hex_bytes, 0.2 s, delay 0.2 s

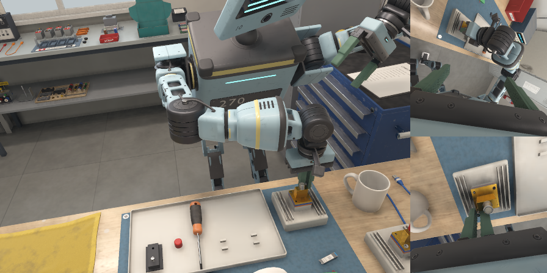R 229 648 598, 1 100 1, -99 1 -16, 8. L 332 376 718, -64 71 -29, -64 -70 -30, 110. Base. Camera 740, -4 61 79, 100 7 0

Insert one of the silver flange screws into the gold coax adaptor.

7FF800826800800800F18800800800800800800000800800800
